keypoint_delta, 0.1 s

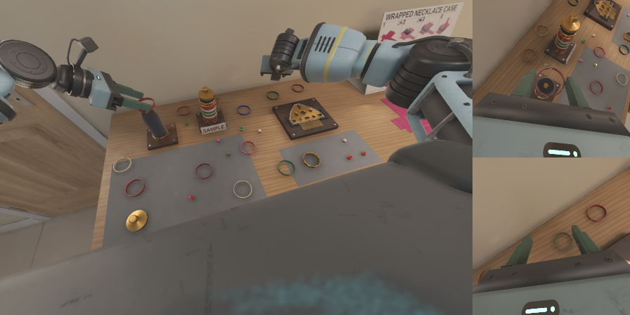R 153 372 638, 8 70 71, 99 0 -11, 78. L -282 313 393, 56 71 42, 60 0 -80, 58. Base. Camera 1329, 0 85 53, 100 0 0

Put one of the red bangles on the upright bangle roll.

R538517521525500510520500484 L500501500494500508506500492 B500500500
